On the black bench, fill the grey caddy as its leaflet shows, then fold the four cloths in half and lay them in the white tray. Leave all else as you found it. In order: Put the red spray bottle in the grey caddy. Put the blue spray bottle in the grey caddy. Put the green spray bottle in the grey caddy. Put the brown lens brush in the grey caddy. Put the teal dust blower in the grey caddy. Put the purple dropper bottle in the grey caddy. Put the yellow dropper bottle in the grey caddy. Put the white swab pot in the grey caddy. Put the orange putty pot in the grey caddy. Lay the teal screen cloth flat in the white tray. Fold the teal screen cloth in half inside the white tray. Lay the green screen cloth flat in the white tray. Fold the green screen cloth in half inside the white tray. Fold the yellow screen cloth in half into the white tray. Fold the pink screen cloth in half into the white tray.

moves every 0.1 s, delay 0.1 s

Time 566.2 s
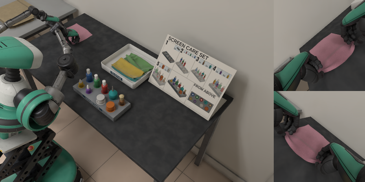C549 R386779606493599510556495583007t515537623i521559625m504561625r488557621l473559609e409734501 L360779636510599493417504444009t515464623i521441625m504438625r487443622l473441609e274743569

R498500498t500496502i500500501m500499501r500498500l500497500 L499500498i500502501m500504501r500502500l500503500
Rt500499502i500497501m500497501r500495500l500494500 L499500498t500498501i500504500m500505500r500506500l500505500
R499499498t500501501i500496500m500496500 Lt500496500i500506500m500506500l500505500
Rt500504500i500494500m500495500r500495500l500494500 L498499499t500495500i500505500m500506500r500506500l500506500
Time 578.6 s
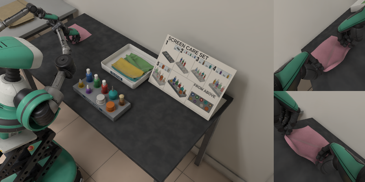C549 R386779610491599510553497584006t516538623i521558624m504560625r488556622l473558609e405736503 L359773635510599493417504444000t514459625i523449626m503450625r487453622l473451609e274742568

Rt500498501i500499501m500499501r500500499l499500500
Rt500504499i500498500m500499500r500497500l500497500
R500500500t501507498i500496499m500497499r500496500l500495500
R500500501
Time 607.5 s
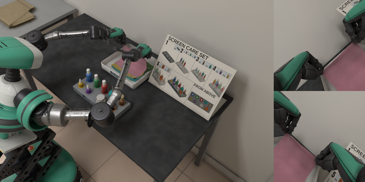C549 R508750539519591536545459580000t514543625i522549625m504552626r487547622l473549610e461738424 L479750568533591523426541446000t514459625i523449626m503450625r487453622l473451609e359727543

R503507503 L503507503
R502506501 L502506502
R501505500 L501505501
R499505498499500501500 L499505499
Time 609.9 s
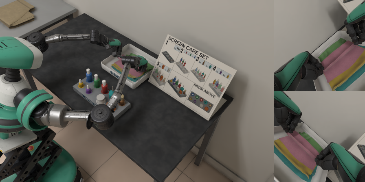C549 R499767529500599515550487586000t514543625i522549625m504552626r487547622l473549610e461739421 L471767559515599502421513440000t514459625i523449626m503450625r487453622l473451609e359732545

L499500500
hold
hold
R500500499 L499500500499500501500
R499501498500500501500 L499501499
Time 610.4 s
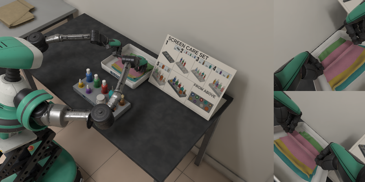C549 R499767529500599514550488586000t514543625i522549625m504552626r487547622l473549610e461739422 L470767559514599502421512440000t514459625i523449626m503450625r487453622l473451609e359732545

R498502498499500501500 L498502498499500501500
R498502498498500501500 L498503498499500501500
R498502498498500501500 L497503498498500501500
R498502497498500502500 L497502497498500502500
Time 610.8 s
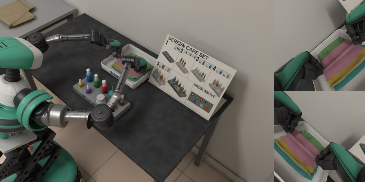C549 R499768528498599512550490586000t514543625i522549625m504552626r487547622l473549610e461739422 L470769558512599500421510440000t514459625i523449626m503450625r487453622l473451609e359732545

R497503497498500502500 L498502497498500502500
R498503497498500502500 L498502497
R498503497 L497503498498500501500
R497502498498500501500 L497503498498500502500
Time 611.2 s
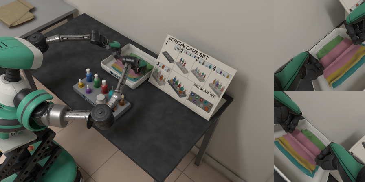C549 R498770527495599509550494586000t514543625i522549625m504552626r487547622l473549610e461740422 L469770557510599497420506440000t514459625i523449626m503450625r487453622l473451609e359733545

R498502498 L498502498
R499501499499500501500 L499501498499501501500
hold
hold
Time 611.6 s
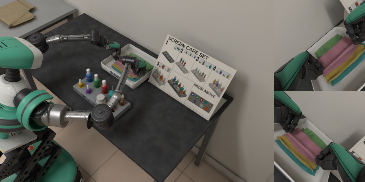C549 R497771526494600508550496586000t514543625i522549625m504552626r487547622l473549610e461740422 L468771556508600495420504440000t514459625i523449626m503450625r487453622l473451609e359733545

hold
R499499499t502509497i499495498m500496498r500501500l499501500 Lt502489496i498507497m501502498r500498500l499498500
Rt502502498i499502500m500501498r500506500l499506500 Lt501497498i498501499m501497499r500493500l498494500
Rt502493500i500508500m500507499r500510500l499510500 Lt501505500i499493500m500492500r500491500l499489500
Rt502491500i500511501m501508499r501508500l500511500 Lt501508500i499491499m500491500r500489500l500489500
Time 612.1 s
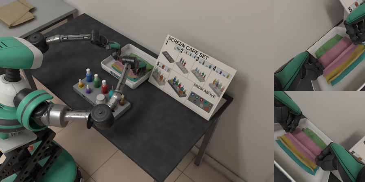C549 R497771526494600507550496586000t513542624i522549625m503553626r487551622l472552609e461740422 L468771556508600495420503440000t514459624i522448626m504447625r487449622l472448609e359733545

Rt502491500i500510500m501507500r500508500l500507500 Lt501508500i499491499r500492500l501494500
Rt500495500i499506500m500503500l501505500 Lt500505500i500495500l501496500
Lt500502500i500499500
hold
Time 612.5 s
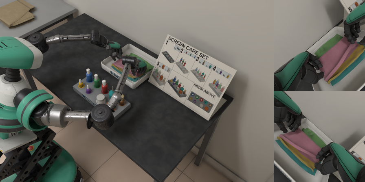C549 R497771526494600507550496586012t515533624i521560626m504561625r487560622l472562609e461740422 L468771556508600495420503440013t515467624i521439625m504440625r487440622l473438609e359733545

Rt500495500i500505500m500505500r500506500l500506500 Lt500506500i500495500m500494500r500493500l500493500
Rt500493500i500507500m500507500r500507500l500507500 Li500493500m500493500r500492500l500493500
Rr500506500 Lt500505500
hold
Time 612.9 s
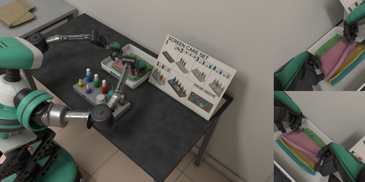C549 R497771526494600507550496586023t515528624i521566625m504566625r487566622l473568610e461740422 L468771556508600495420503440023t515472624i521434625m504434625r487433622l473432609e359733545

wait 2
L499499500
R499499499 L499498499
R499498499 L499498499
hold
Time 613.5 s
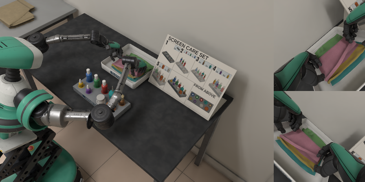C549 R497771526494600507550497586026t515526624i521567626m504568625r487568622l473570609e461740422 L468771556508600495420503440026t515473624i521432625m504432625r487432622l473431609e359733545

L499499499
hold
R499499499
hold
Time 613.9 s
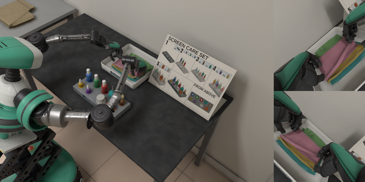C549 R497770526494600508550496586026t515526624i521567626m504568625r487568622l473570609e461740422 L468770556508600495420503440026t515473624i521432625m504432625r487432622l473431609e359733545

hold
hold
R500497500 L500497500t500501500l500499500
R500495500t500499500i500501500r500501500l500501500 L500494500
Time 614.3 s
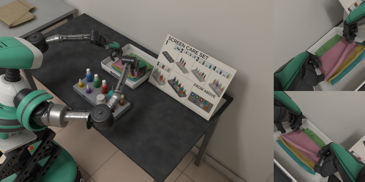C549 R496770526494600508550496586026t515526624i521567626m504568625r487568622l473570609e461740422 L468770556508600495420503440026t515473624i521432625m504432625r487432622l473431609e359733545

R500491500501500499500 L499491500501500499500
R500489500m500501500r500501500l500501500 L499489500t500501500i500499500m500499500r500499500l500499500
R499488499 L500488500501499499500e499491498
R499489500501500500500t500499500i500501500m500501500r500501500l500501500 L500488499t500501500m500499500l499499500
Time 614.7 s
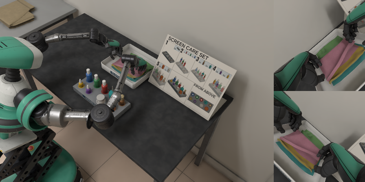C549 R497767526495600508550495586027t515526624i521568626m504568625r487569622l473570609e461739422 L468767556509600496420505440027t515474624i521432625m504432625r487432622l473430609e359732545

R500488500501500499500e499495499 L500488500501500499500m500499500
R500487500501500499500 L500488500
R499490500501500499500 L499490500501500499500
R500495499 L499494499
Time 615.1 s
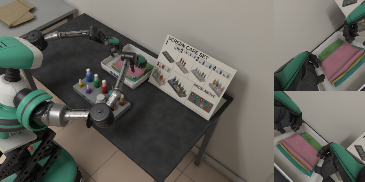C549 R496762526496599510550494586029t515525624i521569626m504569625r487570622l473571609e460737422 L468762556510599497420506440029t514475624i521431625m504431625r487431622l472429609e358728544

R501497500 L500496500
R500498500
hold
hold
R497493500t500498500i500502500m500503500r500502500l500503500 L497494500t501503500i500497500m500498500r500497500l500498500
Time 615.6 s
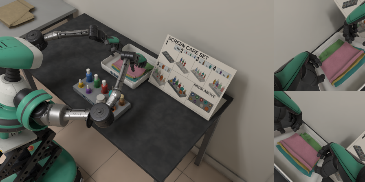C549 R497761526496599510550493586029t515525624i521569626m504569625r487570622l473571609e460737422 L468761556511599497420507440029t514475624i521431625m504431625r487431622l472429609e358728544

R494486500t500497500 L493486501m500497500l500497500
R490477500501500499500t500494500i500506500m500506500r500506500l500506500 L489477501501501499500t500506500i500494500m500494500r500494500l500494500
R488472501502499499500t500497500i500502500m500502500r500502500l500502500 L486472501t500503500i500498500m500498500r500498500l500497500
R486470501t500493500i500506500m500506500r500506500l500506500 L484470501501500499500t500507500i500493500m500494500r500493500l500493500
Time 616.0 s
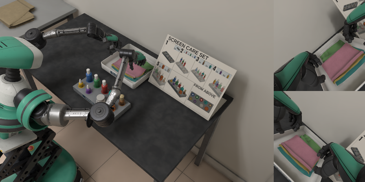C549 R495755526497599511550492586035t515522624i521572626m504572625r487572622l473575610e460736422 L465756556511599498420508440036t515478624i521428625m504427625r487427622l472425609e356725546

R485471501501499499500t500498500i500502500m500502500r500502500l500502500 L483471501501500499500t500503500i500498500m500498500r500498500l500498500
R482475503t501493500i500507500m500507500r500507500l500507500 L480474503t500507500i500493500m500493500r500493500l500493500
R478477504t501498500i500502500m500501500r500502500l500501500e499490502 L476477504500501499500t500502500i500498500m500498500r500498500l500499500
R472481505t500493500i500506500m500506500r500506500l500506500e497489503 L468481507t500507500i500493500m500493500r500493500l500494500
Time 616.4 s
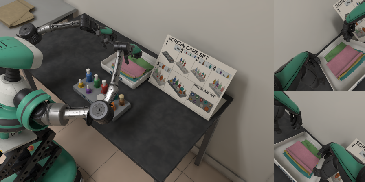C549 R488744527498599513549490587046t515517624i521577626m504577625r487578622l472580610e460733424 L458744557512599499420510441046t515484624i521423625m504422625r487422622l472420610e350720550

R466484507t500498500i500502500m500501500r500502500l500501500e498490505 L462484509499500501500t500502500i500498500m500498500r500498500l500499500e467490520
R461489508499500501500t500493500i500507500m500507500r500507500l500507499e499492508 L457488511t500507500i500494500m500494500r500494500l500494499
R459490509t500498500i500502500m500502500r500502500l500501499e499493508 L456490511t500502500i500499500m500498500r501499499l500498499
R458491509499500501500t500494500i500506500m500507500r500506500l501504500e498490510 L454491512499500501500t500506500i500494500m500494500r501494499l500494499
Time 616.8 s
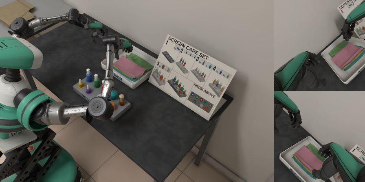C549 R477737529498599512549490587054t515512624i521581626m504581625r487582622l472584610e459728426 L446737560513599499420510441056t515488624i521418625m504418625r487417622l472415610e336717559

R457492509t500498500i500502500m500502500r500502500l500502500 L454492512498500502500t500502500i500498500m500498500r500498500l500498500
R458493509499500501500t500493500i500506500m500506500r500506500l501503499 L454493512t500506500i500494500m500494500r500494500l501498500
R459492509499500501500t500497500i500502500m501502500r500502500l500502499 L455492512t500502500i500498500m500498500r500498500l500499500
R458492509t500494500i500506500m501506500r500506500l500507498 L455492512499500502500t500506500i500494500m500494500r500494500l500495498
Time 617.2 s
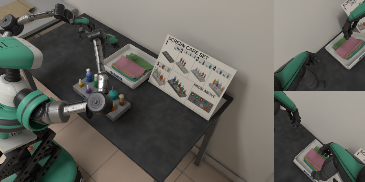C549 R456734533496599511549492587067t515506624i521588626m503588625r487588622l473587610e458725430 L424734566512599497420508440067t515494624i521412625m504412625r488412622l472410609e319717566

R458491509499500501500t500497500i500503500m500503500r500503500l499507498 L454492511t500503500i500498500m500498500r500498500l500497499e462503506
R458491509t500494500i500506500m500506500r500506500l499509497 L454492511499501502500t500506500i500495500m500495500r500494500l500495498e461504504
R458492509499500502500t500497500i500503500m500503500r500503500l499505498 L454492512t500503500i500498500m500498500r500498500l500497499e462505502
R458493509t500495500i500505500m500505500r501505500l499505498 L455493512498500502500t500505500i500495500m500495500r500495500l500495498e465508501
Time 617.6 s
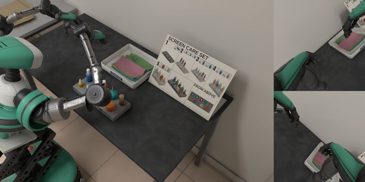C549 R439730537495599510549494587078t515500624i521593626m504593625r487594622l473594607e457719438 L404730570511599497420506440077t515500624i521407625m504407625r488407622l473406607e303719569

R460492509499499501500 L457492512t500502500r500497500l500498499e466505498
R467494507t500497500i500503500m500504500r500504500l500504498 L464494509t500503500i500496500m500496500r500496500l499497498
R476495505m500502500 L474495506499500501500
R488497502 L487498503
